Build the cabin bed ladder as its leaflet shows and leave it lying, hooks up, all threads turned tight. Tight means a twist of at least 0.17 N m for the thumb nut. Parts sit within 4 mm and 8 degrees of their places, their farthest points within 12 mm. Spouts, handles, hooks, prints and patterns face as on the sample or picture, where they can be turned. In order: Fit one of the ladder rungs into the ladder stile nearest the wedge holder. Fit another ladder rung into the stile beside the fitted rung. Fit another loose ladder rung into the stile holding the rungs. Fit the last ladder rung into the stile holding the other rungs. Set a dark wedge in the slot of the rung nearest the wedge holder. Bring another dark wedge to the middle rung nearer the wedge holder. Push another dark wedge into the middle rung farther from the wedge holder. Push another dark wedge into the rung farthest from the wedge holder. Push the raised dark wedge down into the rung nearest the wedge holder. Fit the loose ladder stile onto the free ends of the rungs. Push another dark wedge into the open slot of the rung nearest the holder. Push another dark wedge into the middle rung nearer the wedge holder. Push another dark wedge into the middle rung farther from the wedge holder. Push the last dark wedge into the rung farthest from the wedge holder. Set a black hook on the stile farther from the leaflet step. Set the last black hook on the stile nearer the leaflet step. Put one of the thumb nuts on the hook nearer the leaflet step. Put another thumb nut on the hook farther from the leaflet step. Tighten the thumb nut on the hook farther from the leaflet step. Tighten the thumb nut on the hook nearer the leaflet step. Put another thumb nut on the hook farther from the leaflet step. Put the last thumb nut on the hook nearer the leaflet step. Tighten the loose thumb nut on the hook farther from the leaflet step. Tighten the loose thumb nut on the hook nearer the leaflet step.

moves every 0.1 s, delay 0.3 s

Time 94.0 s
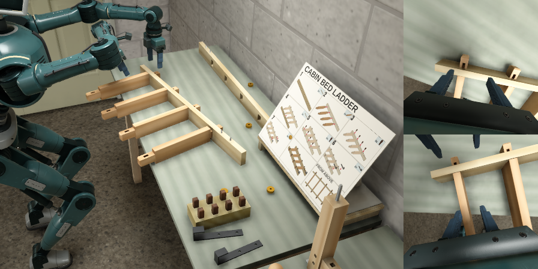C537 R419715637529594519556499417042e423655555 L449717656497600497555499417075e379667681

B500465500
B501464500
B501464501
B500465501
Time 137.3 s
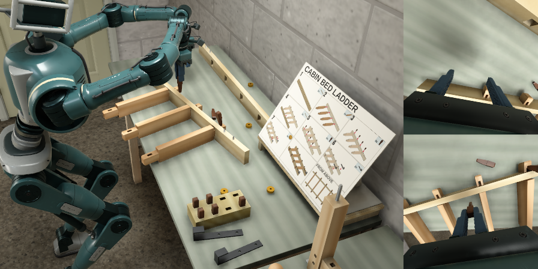C537 R478702603500600499552500415014e465652527 L478717660497600497556499417075e406667673

R488514542500498499500
R493519527
R498521511
R501513503
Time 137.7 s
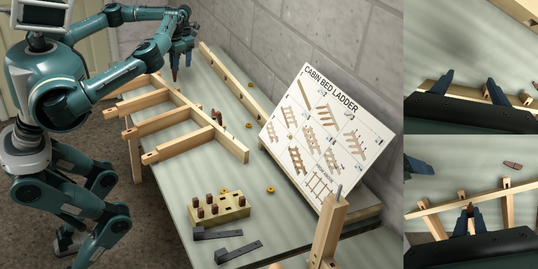C537 R471704625500600500555500416014e457654549 L478716660497600497556499417075e406667673

R500504500
hold
hold
R500500500
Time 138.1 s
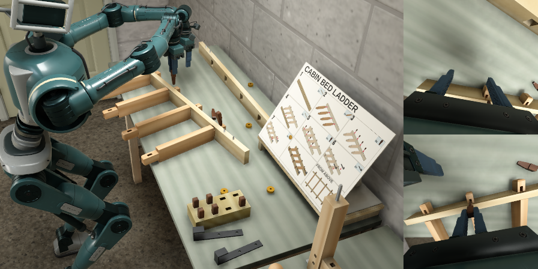C537 R470711630500600500555500417014e453659557 L479717660497600497556499417075e406667673

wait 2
R500506500
R499511500501500500500
R499512500
R500512500
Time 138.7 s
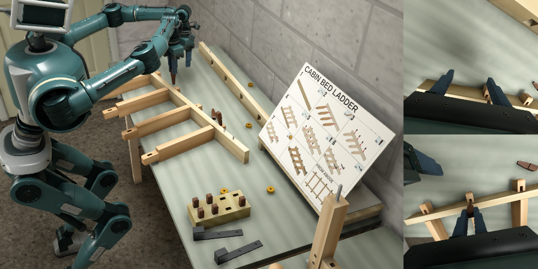C537 R470711630500600500555500417014e453659557 L478716660497600497556499417075e406667673

R501512500
R501512500
R500515500
R500518500
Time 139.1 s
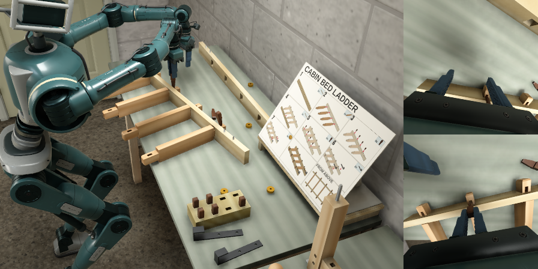C537 R470716630500600501555500417014e455662556 L478716660497600497556499417075e406667673

R500517499499499501500
hold
hold
hold
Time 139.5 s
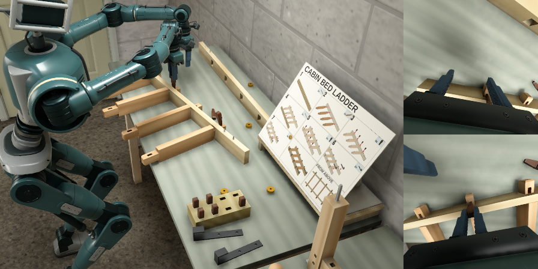C537 R470718630501600502555501417014e455663556 L478716660497600497556499417075e406667673

hold
R499520500
R499525500
R499528500e500509503
R500529500
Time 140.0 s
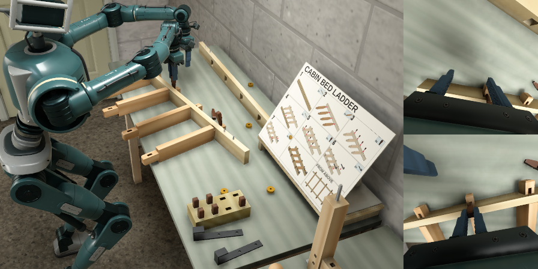C537 R470718630501600502556501417014e455663556 L478716660497600497556499417075e406667673

R499529500
R499529499
R499527499
R499526499
